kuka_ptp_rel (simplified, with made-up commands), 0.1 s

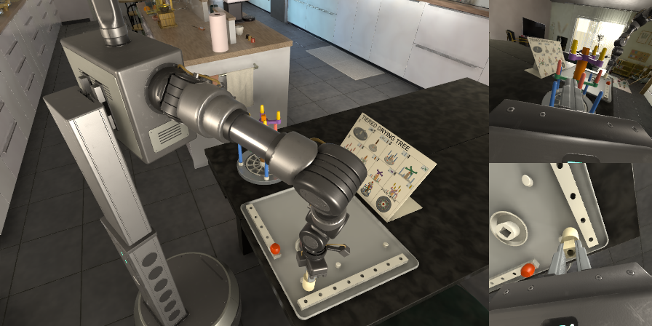R joints 54 87 -120 104 -24 -14 -46, 190 -582 886, 0 0 -100, -58 -81 0, 18. L joints 49 24 -62 40 -59 61 5, 581 130 1028, 6 -100 0, -100 -6 0, 0. Torso joints 936. Base. Camera -272 -827 1753, 52 57 -64, 71 -70 -5

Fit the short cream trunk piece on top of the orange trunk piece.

R: PTP_REL {A1 1.97, A2 2.46, A3 2.99, A4 3.29, A5 -5.39, A6 -0.58, A7 1.17}
R: GRIP(0.1)
L: PTP_REL {A1 0.12, A2 -0.10, A3 -0.26, A4 -0.24, A5 0.12, A6 0.21, A7 0.06}
L: GRIP(0.4)
